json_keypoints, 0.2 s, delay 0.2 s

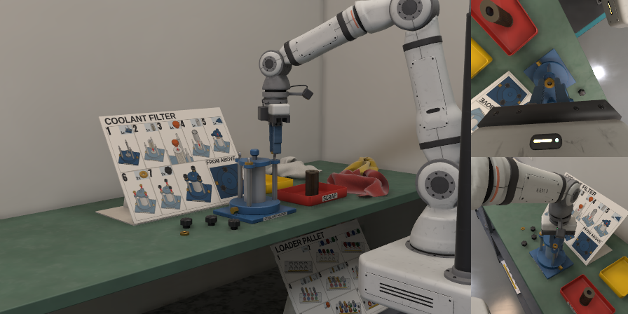R 473 135 173, 0 1 -100, -86 50 1, 20. Camera -603 1277 401, 72 -67 -16, -68 -73 -1
{"arm": {"points": [473.5, 133.7, 293.5, 490.2, 124.7, 173.4, 455.8, 144.7, 173.6]}}

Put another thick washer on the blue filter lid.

{"arm": {"points": [473.8, 133.9, 283.1, 489.0, 126.1, 163.0, 458.1, 144.0, 163.2]}}
